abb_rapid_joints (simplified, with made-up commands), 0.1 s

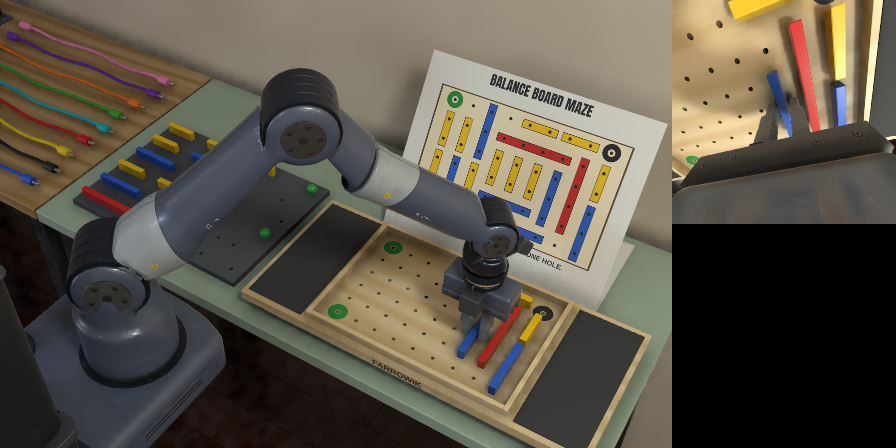R joints 51 55 70 0 56 -51, 399 -418 57, -1 0 -100, 0 -100 0, 19. Torso joints 525. Base. Camera -458 -754 1130, 60 42 -68, 56 -83 -2
MoveAbsJ [50.8,54.5,70.0,-0.2,55.9,-50.9], v10, fine, tool0;
g_MoveTo 18.9;
Set_torso [525.2];
Set_base [0.0,0.0,0.0];

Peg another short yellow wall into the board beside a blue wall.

MoveAbsJ [50.9,53.8,69.8,-0.2,56.8,-50.9], v30, fine, tool0;
g_MoveTo 26.2;
Set_base [-0.2,-0.1,0.0];
